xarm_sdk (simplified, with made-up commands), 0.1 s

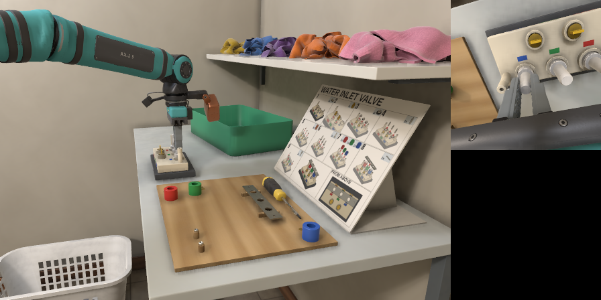R 778 254 94, 0 0 -100, 32 95 0, 15. Camera 323 -680 376, 54 80 -28, 83 -56 -1
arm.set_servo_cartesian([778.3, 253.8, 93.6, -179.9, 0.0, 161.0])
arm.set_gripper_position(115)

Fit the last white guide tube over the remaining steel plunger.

arm.set_servo_cartesian([779.2, 253.3, 96.0, -180.0, 0.0, 161.0])
arm.set_gripper_position(0)
